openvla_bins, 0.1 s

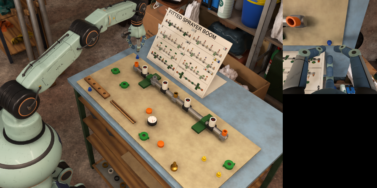R -23 -254 1688, 0 70 71, -18 -70 69, 26, tips 0 -21 147, 18 10 146, -18 10 147. Base. Camera 1104, 0 -70 -71

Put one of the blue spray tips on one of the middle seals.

128 134 134 128 128 128 46 128 128 128 128 128 128 128 128 128 128 128 128
